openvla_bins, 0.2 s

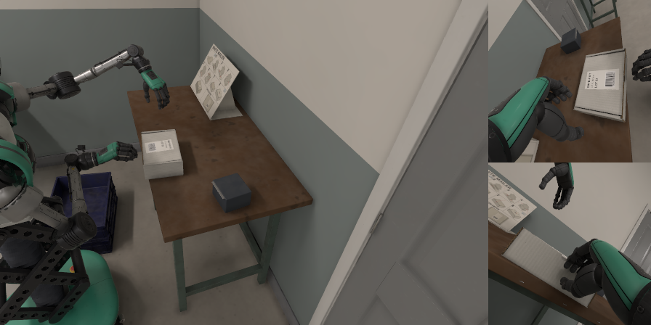R -474 -30 1314, 71 27 65, 58 -75 -31, 17, tips 15 30 124, 21 63 125, 4 62 125, -13 63 121, -28 66 109. L -392 -260 1356, -10 77 63, -81 -43 40, 63, tips 15 -7 125, 21 -86 126, 4 -86 125, -13 -87 122, -27 -88 109. Base. Camera 1771, 8 -78 -63

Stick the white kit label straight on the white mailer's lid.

140 128 134 128 128 128 31 127 128 128 128 128 128 127 128 128 128 128 128 128 128 128 128 128 128 128 128 128 168 128 128 128 128 128 128 128 128 128 128 128 128 128 128 128 128 128 128
